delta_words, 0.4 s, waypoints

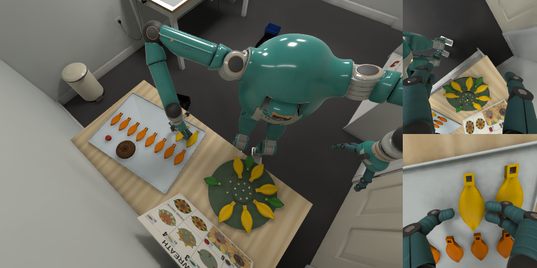R -155 916 439, 0 100 0, 79 0 -62, 50, tips 0 -34 131, 12 33 132, -12 33 132. L 476 652 173, 1 100 0, 13 0 -99, 126, tips 0 75 145, 12 -74 147, -12 -74 147. Base. Camera 1711, -4 90 43, 100 5 0

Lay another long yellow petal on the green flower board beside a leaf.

R right 3 down 6 near 2 ccw 2t500500501i500500499m500500500 L right 0 B500500500
